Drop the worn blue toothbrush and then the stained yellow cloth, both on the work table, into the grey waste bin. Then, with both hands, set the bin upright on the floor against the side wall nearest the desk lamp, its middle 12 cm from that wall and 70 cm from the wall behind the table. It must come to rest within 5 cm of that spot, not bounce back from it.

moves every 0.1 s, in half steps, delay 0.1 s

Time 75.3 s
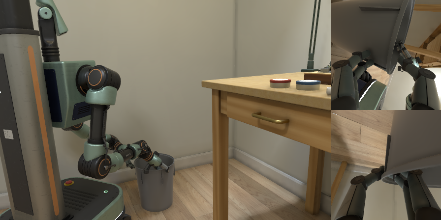C513 R493652553555574539433511573000t500493644i512510645m488505646e427596460 L450650585575540447539409486055t500534645i512459647m488466647e367579565

Lt500495500i500501500m500505500
Lt500495500i500501500m500505500
Lt500495500
Lt500495500m500505500
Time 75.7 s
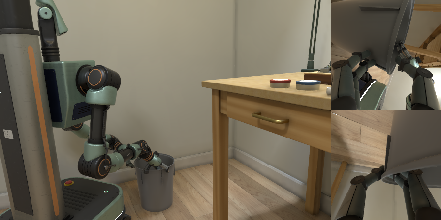C513 R493652553555574539433511573000t500493644i512510645m488504646e427596460 L450650585575540447539409486047t500528645i512458646m488469647e367579565

Lt500495500m500506499
Lt500495500
Lt500496500
Lt500496500m500505500
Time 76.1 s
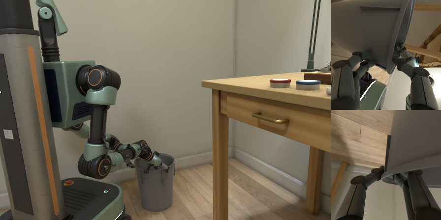C513 R493652553555574539433511573000t500493644i512510645m488504646e427596460 L450650585575540447539409486041t500523645i512459646m488470647e367579565

Lt500496500m500505500
Lt500496500m500502500
Lt500496500m500500499
Ri500477487m500476486 Lt500496500
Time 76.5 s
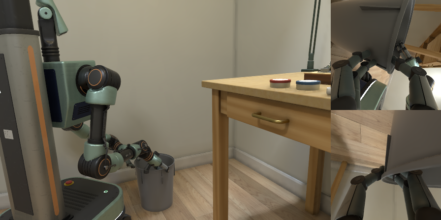C513 R493652553555574539433511573000t500493644i512510645m488504646e427596460 L450650585575540447539409486035t500517645i512459646m488471647e367579565

Lt500496500m500501500
Lt500496500m500500501
Lt500496500m500500501
Lt500496500m500500499
